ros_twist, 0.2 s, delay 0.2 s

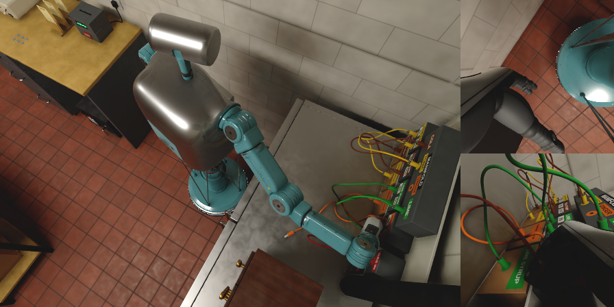R 121 -810 1215, 21 -34 -91, 96 23 14, 0, tips 20 36 105, 19 53 107, 6 45 63. L 93 232 657, -75 -4 -66, -65 -15 75, 96, tips 15 12 123, 21 -106 124, 4 -106 125. Base. Camera -298 -561 2282, 25 30 -92, 70 -71 -5

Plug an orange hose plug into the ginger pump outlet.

right_twist: {linear: {x: -0.010, y: 0.051, z: -0.010}, angular: {x: 0.02, y: 0.02, z: 0.03}}
right_gripper: {position: 0.000}
right_thumb: {thumb_x: -0.009, thumb_y: -0.052, thumb_z: 0.028}
right_index: {index_x: -0.016, index_y: 0.060, index_z: 0.027}
right_middle: {middle_x: 0.000, middle_y: -0.009, middle_z: 0.016}
left_twist: {linear: {x: 0.000, y: 0.000, z: 0.000}, angular: {x: 0.00, y: 0.00, z: 0.00}}
left_gripper: {position: 0.096}
left_thumb: {thumb_x: 0.000, thumb_y: 0.000, thumb_z: 0.000}
left_index: {index_x: 0.000, index_y: 0.000, index_z: 0.000}
left_middle: {middle_x: 0.000, middle_y: 0.000, middle_z: 0.000}
cmd_vel: {linear: {x: 0.000, y: -0.002}, angular: {z: 0.00}}
